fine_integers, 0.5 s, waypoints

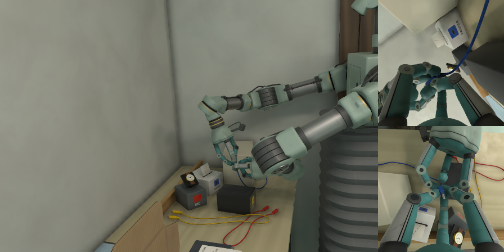R 529 -40 171, -34 7 -94, 54 83 -14, 7, tips 0 -10 146, 13 6 149, -3 10 146. L 521 -44 136, 90 -38 -21, -18 11 -98, 15, tips 0 -28 101, 9 -4 132, -8 -2 130. Base. Camera 338 1173 625, 28 -93 -24, -96 -26 -8
52880,-3951,17087,-8308,-26615,572,686,0,-971,14644,1291,606,14877,-275,994,14641,52100,-4412,13589,-10838,16848,-13401,1482,0,-2761,10059,933,-371,13195,-829,-217,13009,0,0,0

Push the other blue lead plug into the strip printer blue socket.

52787,-4611,17158,-17157,-22411,454,0,0,72,14211,500,-39,14514,130,648,14383,52128,-4399,13547,-10851,16859,-13393,52,0,-2758,9876,332,-248,12837,-254,-141,12752,-2,3,-1
